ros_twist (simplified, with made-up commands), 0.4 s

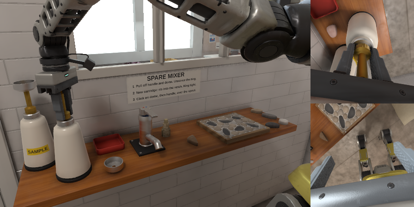R 334 67 377, 0 0 -100, 0 -100 0, 110. L 127 690 192, 0 0 -100, -100 10 0, 29. Base. Camera -394 412 406, 94 5 -34, 5 -100 -2

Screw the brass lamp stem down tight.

right_twist: {linear: {x: 0.000, y: 0.000, z: 0.000}, angular: {x: 0.00, y: 0.00, z: 0.00}}
right_gripper: {position: 0.110}
left_twist: {linear: {x: 0.002, y: -0.001, z: 0.000}, angular: {x: 0.00, y: 0.00, z: -2.23}}
left_gripper: {position: 0.000}
cmd_vel: {linear: {x: 0.000, y: 0.000}, angular: {z: 0.000}}
